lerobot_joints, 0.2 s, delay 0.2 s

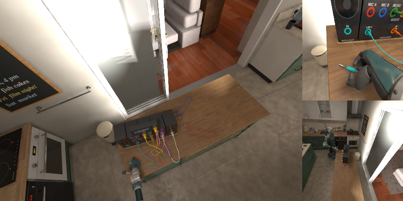R joints 78 58 -104 90 -96 18 -134, 617 -185 852, 2 55 -84, 100 -3 1, 14, tips 17 26 106, 17 67 108, 7 43 74, -10 41 66, -21 39 59. Torso joints 683. Base. Camera 530 -597 2213, 49 23 -84, 22 -97 -14
{"j1.pos": 78.2, "j2.pos": 58.1, "j3.pos": -103.6, "j4.pos": 89.6, "j5.pos": -95.7, "j6.pos": 18.0, "j7.pos": -134.1, "grip.pos": 15, "thumb_x.pos": 16.8, "thumb_y.pos": 26.4, "thumb_z.pos": 106.2, "index_x.pos": 17.2, "index_y.pos": 67.3, "index_z.pos": 107.7, "middle_x.pos": 6.6, "middle_y.pos": 43.5, "middle_z.pos": 74.4, "ring_x.pos": -9.7, "ring_y.pos": 40.5, "ring_z.pos": 66.4, "little_x.pos": -21.2, "little_y.pos": 39.3, "little_z.pos": 59.3, "t1.pos": 682.8, "forward.pos": 0.0, "left.pos": 0.0, "turn_left.pos": 0.0}

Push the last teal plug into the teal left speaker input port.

{"j1.pos": 77.8, "j2.pos": 58.0, "j3.pos": -103.6, "j4.pos": 89.3, "j5.pos": -95.8, "j6.pos": 17.5, "j7.pos": -134.2, "grip.pos": 15, "thumb_x.pos": 16.8, "thumb_y.pos": 26.4, "thumb_z.pos": 106.2, "index_x.pos": 17.4, "index_y.pos": 68.0, "index_z.pos": 107.9, "middle_x.pos": 6.6, "middle_y.pos": 43.3, "middle_z.pos": 74.0, "ring_x.pos": -9.7, "ring_y.pos": 40.6, "ring_z.pos": 66.5, "little_x.pos": -20.8, "little_y.pos": 39.5, "little_z.pos": 58.5, "t1.pos": 682.8, "forward.pos": 0.1, "left.pos": 0.0, "turn_left.pos": 0.0}
